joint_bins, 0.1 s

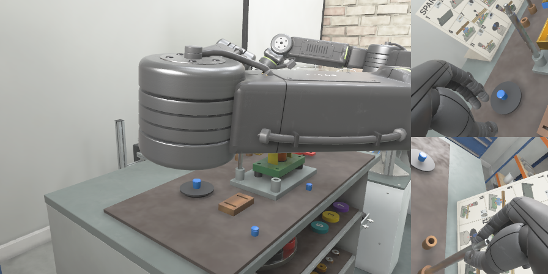R joints 90 43 -82 66 112 -66 -41, 638 -214 182, 2 4 -100, 49 87 4, 1, tips 13 30 104, 13 50 105, 6 38 54, -9 36 47, -18 35 43. L joints 95 61 -90 126 69 -60 42, 481 151 175, 5 -3 -100, -87 49 -6, 24, tips 12 -21 105, 20 -58 105, 5 -57 105, -8 -34 55, -18 -33 50. Torso joints 717. Base. Camera 29 688 397, 64 -71 -29, -75 -67 0

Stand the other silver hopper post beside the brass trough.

131 127 129 127 128 124 129 0 128 128 128 128 128 128 128 128 128 128 128 128 128 128 128 128 128 128 128 128 128 128 75 128 128 128 128 128 128 128 128 128 128 128 128 128 128 128 128 128 128 128
